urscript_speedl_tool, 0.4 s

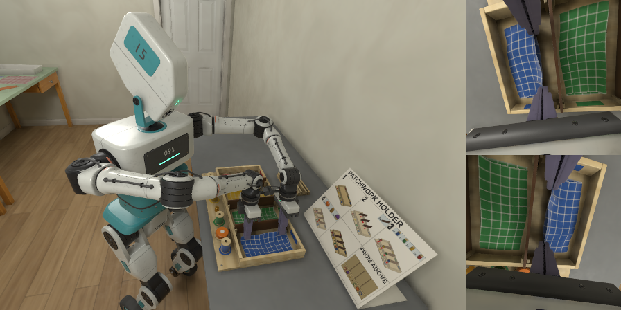R 111 775 629, 3 99 -14, 22 -14 -97, 2. L 257 776 663, 3 99 -14, -22 14 97, 2. Base. Camera 803, 4 53 84, 100 -7 0

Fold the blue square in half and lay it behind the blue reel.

speedl(in_tool([0.000, -0.011, 0.018, 0.00, 0.00, 0.00]), a=5) # right
rq_move(253) # right
speedl(in_tool([0.000, 0.010, 0.017, 0.00, 0.00, 0.00]), a=5) # left
rq_move(251) # left
set_base([0.000, 0.000, 0.000])
